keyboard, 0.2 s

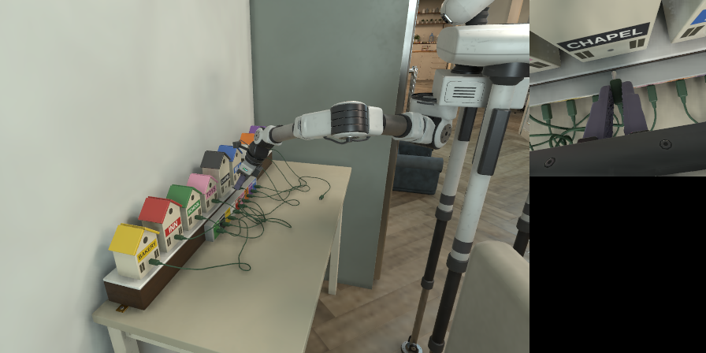R -113 525 1137, -48 87 16, 30 -1 95, 12. Base. Camera 642, -1 40 92, 100 3 0

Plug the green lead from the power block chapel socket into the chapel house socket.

> a9 f2 w5 e1 x12
